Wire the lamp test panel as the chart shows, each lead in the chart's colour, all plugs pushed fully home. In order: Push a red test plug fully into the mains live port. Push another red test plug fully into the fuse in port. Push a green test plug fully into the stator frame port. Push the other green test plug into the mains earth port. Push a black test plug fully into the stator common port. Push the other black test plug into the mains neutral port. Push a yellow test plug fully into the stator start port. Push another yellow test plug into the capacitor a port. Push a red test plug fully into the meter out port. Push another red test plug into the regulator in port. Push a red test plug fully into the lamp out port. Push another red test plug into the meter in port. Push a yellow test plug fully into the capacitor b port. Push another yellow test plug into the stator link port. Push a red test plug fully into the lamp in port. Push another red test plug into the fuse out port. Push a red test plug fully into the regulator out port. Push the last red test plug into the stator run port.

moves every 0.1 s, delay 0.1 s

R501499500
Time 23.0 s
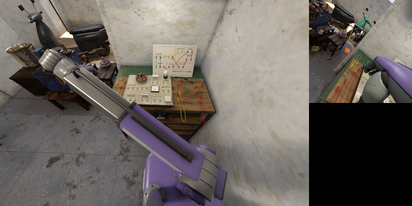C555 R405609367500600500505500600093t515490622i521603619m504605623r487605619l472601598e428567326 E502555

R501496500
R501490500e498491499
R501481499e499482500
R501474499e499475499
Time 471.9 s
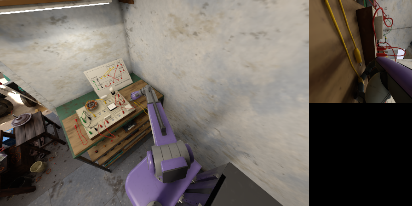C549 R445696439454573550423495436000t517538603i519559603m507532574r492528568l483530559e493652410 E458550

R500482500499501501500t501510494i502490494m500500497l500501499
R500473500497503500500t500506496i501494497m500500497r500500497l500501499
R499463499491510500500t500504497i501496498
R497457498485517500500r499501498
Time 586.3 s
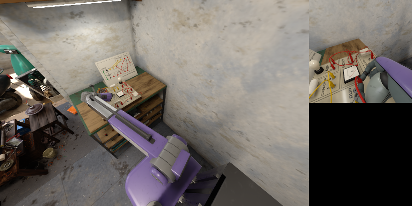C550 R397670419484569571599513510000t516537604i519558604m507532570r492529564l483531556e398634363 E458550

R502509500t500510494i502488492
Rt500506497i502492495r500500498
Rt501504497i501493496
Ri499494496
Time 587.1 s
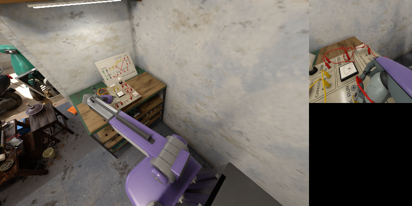C550 R398678419487567573599515503000t517537604i520558604m507532570r492529564l483531556e396638365 E458550

R503505519499500506500
R503506518499499506500
R503507515499499504500
R503507510500500503500
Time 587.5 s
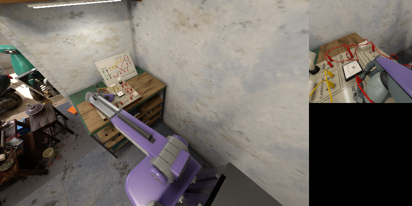C550 R398680426483567572597522503000t518537604i520558604m507532570r492529564l483531556e399639371 E458550

R502506505
R501504501500500501500
R501503500
R501503500
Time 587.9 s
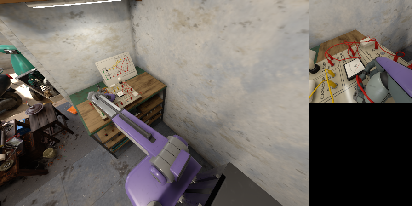C550 R398682429481566572597525503000t518537604i520558604m507532570r492529564l483531556e400641373 E458550

R502502500t500507496
R502501500t500508496i501491495
R502501500t500509495i501490494
R501502500t501511494i502489493
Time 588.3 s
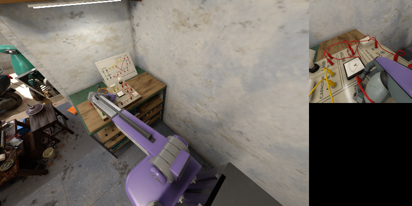C550 R398683429481567572597525503000t518537604i520558604m507532570r492529564l483531556e400641373 E458550

Rt501512493i503488492
Rt501513492i503487491
hold
hold
hold
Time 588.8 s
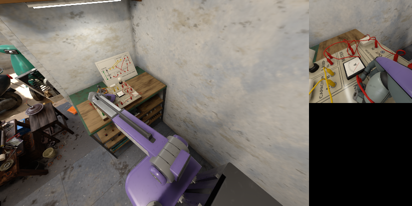C550 R398684429481567572597525503000t518537604i519557604m507532570r492529564l483531556e400642373 E458550

hold
R502501500
hold
R501502500
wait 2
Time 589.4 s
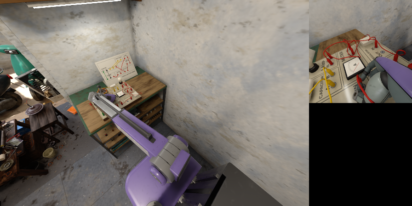C550 R398684429480567572597525503000t519537604i519557604m507532570r492529564l483531556e400642373 E458550

hold
R501499500
R501496500
R501493500
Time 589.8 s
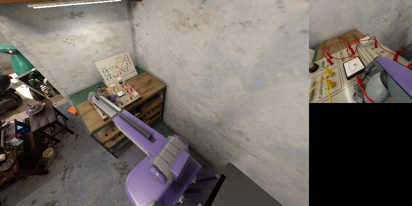C550 R398684429481567572597525503000t519537604i519557603m507532570r492529564l483531556e400642373 E458550

R502491500
Rt500509495i502491495
R501496500t500506497i501494497
hold
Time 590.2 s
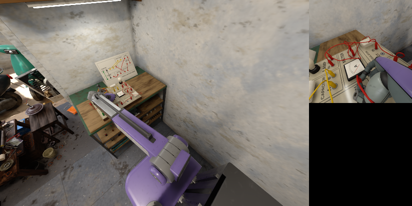C550 R399682429481567572597525503000t518537604i519557604m507532570r492529564l483531556e400640373 E458550

hold
hold
R501500500499500500500
R501500499497499499500
R501501499496499498500
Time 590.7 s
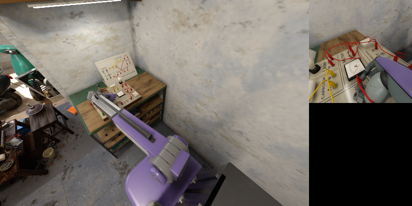C550 R398681429481567572597525503000t518537604i519558604m507532570r492529564l483531556e400640373 E458550

R501501499495499498500
R501500500
R501498500498499499500
R501500500
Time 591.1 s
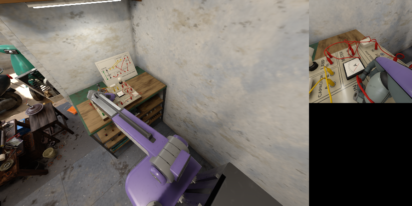C550 R398682428481571568597523503000t517537604i519558604m507532570r492529564l483531556e399639375 E458550

R501502500
R501503500
R501502500
R502502499
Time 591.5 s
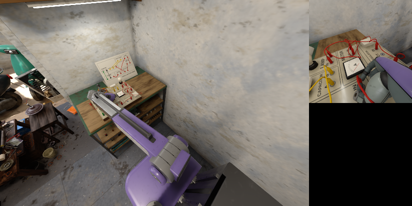C550 R398683428481572567597522503000t518537604i519558604m507532570r492529564l483531556e399640375 E458550

hold
R501501500t501508496i502492495
R501502500t501509495i502491494
Rt501510494i502490493
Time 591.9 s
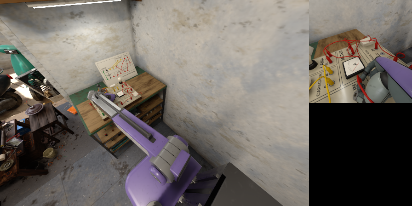C550 R398684428481572567597522503000t518537604i519557604m507532570r492529564l483531556e399640375 E458550

Rt501512494i502489493
Rt500513492i502488492
hold
hold
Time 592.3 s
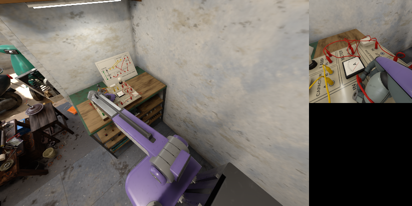C550 R398684428481572567597522503000t519537604i519557603m507532570r492529564l483531556e399640375 E458550

R501498500i502487492
R502496500
R502493500
R501491500
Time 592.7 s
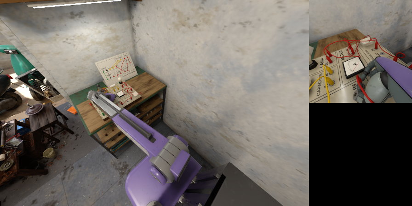C550 R398683428481572567597522503000t518537604i519557604m507532570r492529564l483531556e399640375 E458550

R501489500t501510494i502491494
R501490500t500507496i501494496
R501493500
hold
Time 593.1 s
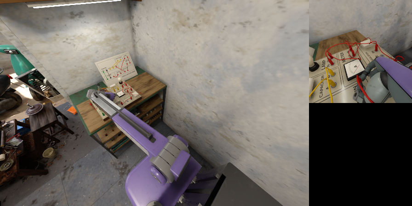C550 R398680428481572567597522503000t518537604i519557604m507532570r492529564l483531556e399637375 E458550

hold
hold
hold
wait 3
R501493500
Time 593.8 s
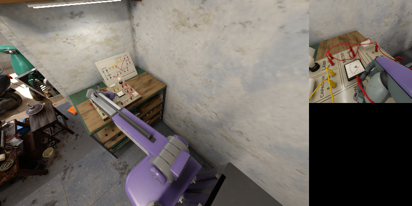C550 R398679428481572567597522503000t517537604i519557604m507532570r492529564l483531556e399636375 E458550

R500486500499499499500
R498474503497493496500
R495465506495487492500
R493459509494481489500
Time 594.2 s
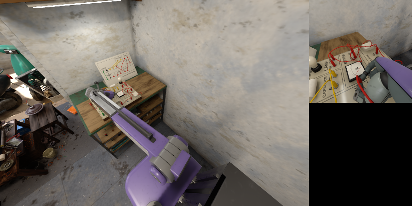C550 R397675428481574565598520506000t517537604i519557604m507532570r492529564l483531556e399632375 E458550

R491458510493477487500
R491459510493476485500t501507496i502492495
R491462509494475484500t501508496i502491495
R491464509494475484500t501510495i502490494
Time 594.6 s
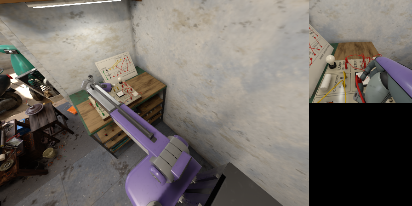C550 R394659432478583551594505533000t517537604i519557604m507532570r492529564l483531556e399618378 E458550

R492466508494476484500t502511494i502489493
R492467507494476483500t502510495i502490494
R492469505495476483500t501508495i502492495
R492477502495476483500t501507496
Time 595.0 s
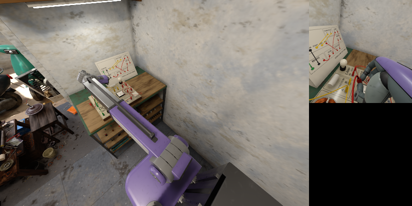C550 R390646435483592536577489563000t517537604i520557604m507532570r492529564l483531556e398606380 E458550

R494489497496476483500t502509495i498492494
R498506493496476482500t502510495i500490494
R502519491497476482500t502511494i501489493
R504526490497476482500t502513493i501488492
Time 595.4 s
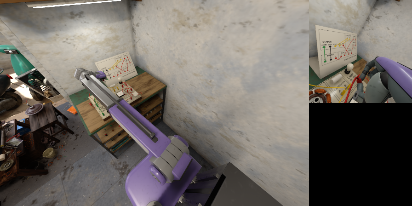C550 R387641434497597526547478586000t517537604i521557604m507532570r492529564l483531556e398602379 E458550

R505528490497477482500t502514492i501487491
R505528491498477481500
R505529492498477481500t502514491
R506530491499477481500
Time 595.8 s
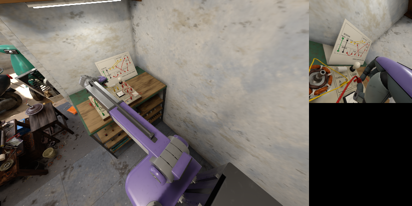C550 R389653430514596524510475596000t518537604i519557604m507532570r492529564l483531556e402612375 E458550

R506531491499477481500
R506532491500477481500
R506533491500478481500
R508537490501478480500
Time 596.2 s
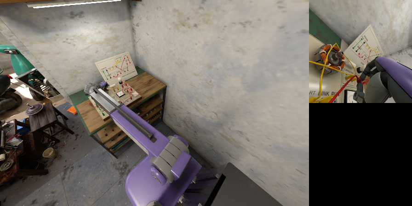C550 R391663427530591529477477595000t518537604i520557604m507532570r492529564l483531556e406623370 E458550

R509539491501478480500t502512493i502489493
R510539493502480482500t502513492i502488492
R511537496502483485500t501512493i502489493
R512528503501488490500t501511494i502490494
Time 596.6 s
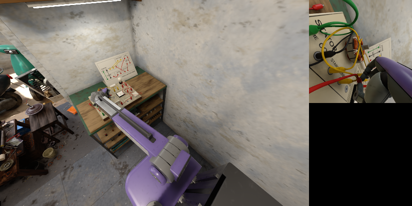C550 R395680424544578543442489580000t518537604i519557604m507532570r492529564l483531556e411638366 E458550

R512518509500493494500t503512493i502489493
R509509509t502511493i499491494
R505504504t502507495i499495496
Rt501509494i501494497
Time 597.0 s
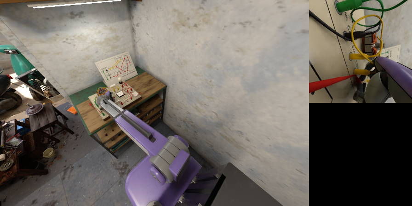C550 R399689426547573550431495572000t517537605i519556603m507532570r492529564l483531556e415646367 E458550

Rt502510493
Rt502511493i502492496
Rt502512492i502490494
Rt502513491i502489493
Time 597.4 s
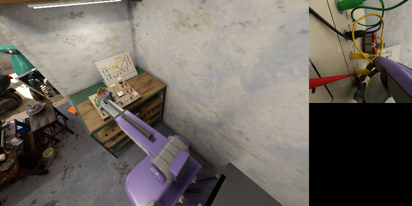C550 R399689427547573550431495572000t517537604i520556603m507532570r492529564l483531556e415646367 E458550

Rt502514491i501488493
hold
Rt501507496i501494497
Rt501500500i501500500r500501500
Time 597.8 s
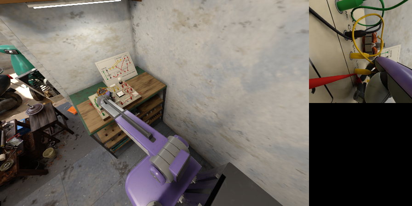C550 R399689427547573550431495572000t517537605i519556603m507532570r492529564l483531556e415646367 E458550

Rt500499500i501501500r500501500
Rr500500499
Rt500498500i500501500r500499499
Ri500501501
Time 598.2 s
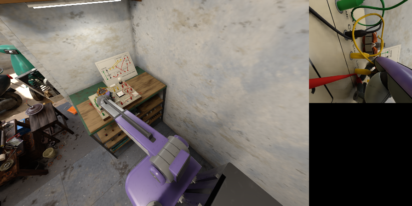C550 R399689427547573550431495572000t517537604i520557603m507532570r492529564l483531556e415646367 E458550

Rt500494500i500505502m500500501r500500501l500500501
Rt500492500i499510502m500501508r499501505l500500502
Rt501492500i498509501m500502509r499501506l500500505
R501499500t500498500i498504500m500503510r499500504l500500507
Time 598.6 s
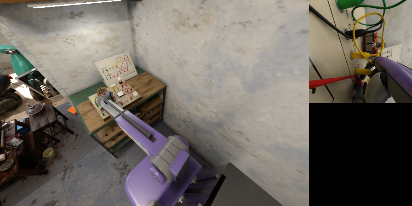C550 R399689427547573549431495573002t517531604i520563605m507532572r492529566l483531557e415646367 E458550

R501496500t500501500i499499500m500503509r500502508l499501510
R501491500t500503499m500502507
R501482500t500502500m500501503r500502506l500501504
R501474499t500501500m499501502l500501502
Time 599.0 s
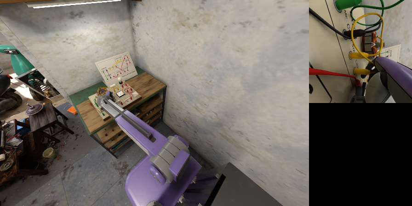C550 R399688427547573549431495573007t517529604i518566605m507535584r492531575l482532567e415645367 E458550

R501476499l500500503
Rl500500503
Rm500500501
hold
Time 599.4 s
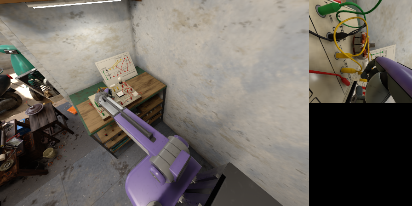C550 R399680427547573549431495573006t517530604i518566605m506536586r492531578l482532570e416638367 E458550

R501499500
R502499499
R502498496500502500500
R502498492500504500500
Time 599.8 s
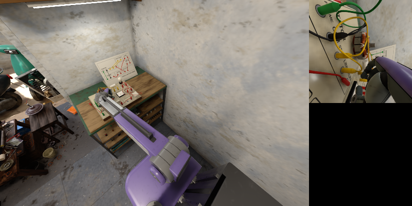C550 R399680427547573549431495573006t517530604i518566605m506536587r492532578l482532571e416639367 E458550

hold
R502499497
hold
hold
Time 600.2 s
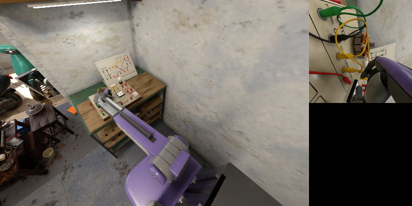C550 R400680424549573548434495575006t517530604i518566605m506536587r492532578l482532571e415638365 E458550

hold
R501506500
R501512500
R501517500
R501517500500501500500
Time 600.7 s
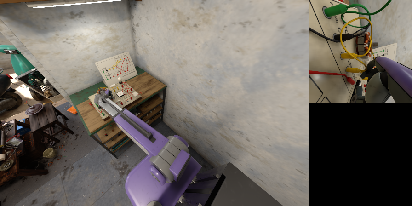C550 R400683425549573548434495575006t517530604i518566605m506536587r492532578l482532571e415641365 E458550

R501514500
R501511499
R501507499
R501505500
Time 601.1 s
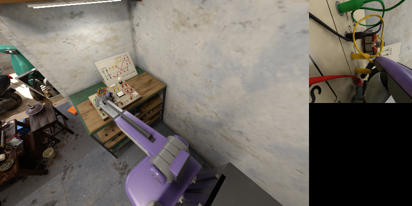C550 R400689424549573547435495576006t517530604i518566605m506536587r492532578l482532571e414646365 E458550

R501503500
hold
Rt501503501i500497500
Rt501504501i500495500
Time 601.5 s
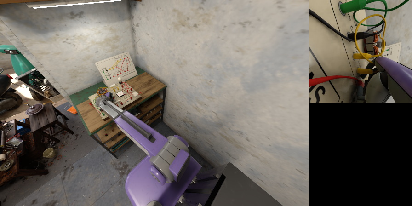C549 R398691429549573548434495575006t516530603i518566605m506536587r492532578l482532571e413648370 E458550

hold
Rt502504500i501495499
Ri501494499
Ri501494498
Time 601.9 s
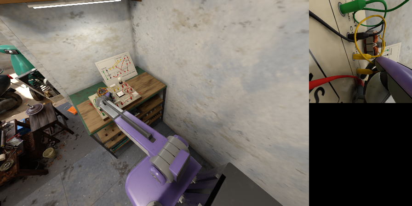C550 R399690425549573548435495576003t516533604i518565606m506536587r492532578l482532571e414647365 E458550

R502503500500500500500t501503500
Ri501494498
hold
Rt501503500
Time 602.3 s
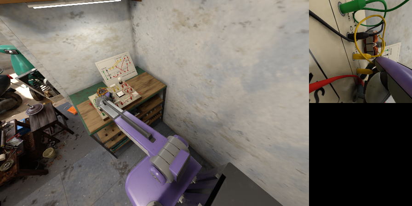C550 R399690425549573548435494575000t516535604i518564605m506536587r492532578l482532571e414647365 E458550

hold
hold
Rt501502500
Rt501502500i500499499
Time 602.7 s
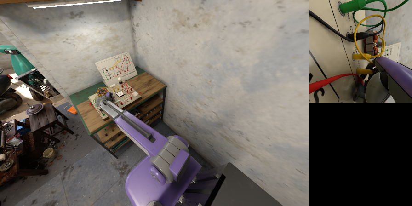C550 R399690425549573548435494575000t516536604i518563605m506536587r492532578l482532571e414647365 E458550

Rt501502500
Rt501502500
R501502500i500499500
Rt501502500
hold
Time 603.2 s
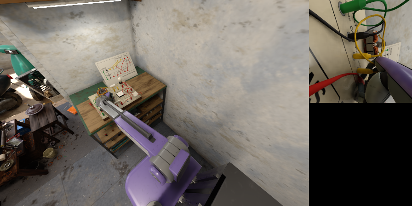C549 R398691429548573548434494575000t516538604i518564605m506536587r492532578l482532571e413648370 E458550

hold
Rt501501500i500499500
Rt502503497i501493497m500499498r500499498l501500499
Rt503510492i503486492m500498496r500499496l501499497
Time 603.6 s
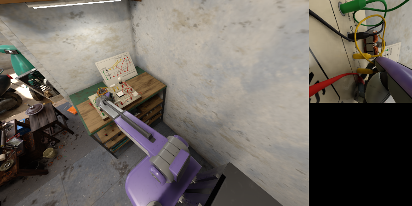C550 R399690424549573548435494576000t516538604i518565605m506536587r492532578l482532571e414647365 E458550

Rt503515489i504481488m500498496l502499496
Rt502513492i504483489m500498496r500499496l502499496
Rm501498496r500499496l502500496
Rt502513492m501499496r500499496l501499496
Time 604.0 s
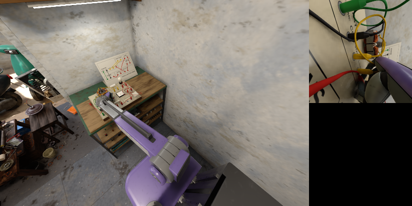C550 R399690425549573548435494576000t517540602i518562604m506534582r492530574l483531566e414647365 E458550

Rm500499496r500499496l501499496
Rm500499496r500499496l501499496
Rt502513491m500499496r500499496
Rm500499496r500499496
R501500501t501507496i502491496m500500499r500500499
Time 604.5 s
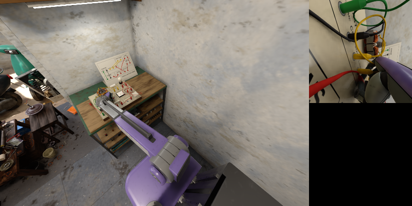C550 R399690425549573548435494576000t517541602i518562604m507532576r492529569l484530560e414647365 E458550

R500497502t500500501i500500501m500501502r500501502l500500501
R499495502t500499500i500501500l500500502
Rt500499500
Rt500499500i500501499m500500501
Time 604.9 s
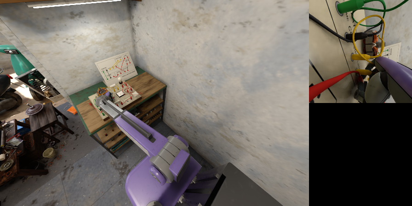C550 R399689425549573547435495576000t517539603i518563605m507533576r492529570l484530560e414646366 E458550

R501499500
R501500500
R501501500t500500499
R501502500t500501501i500498501m499504510r499502507l498503510
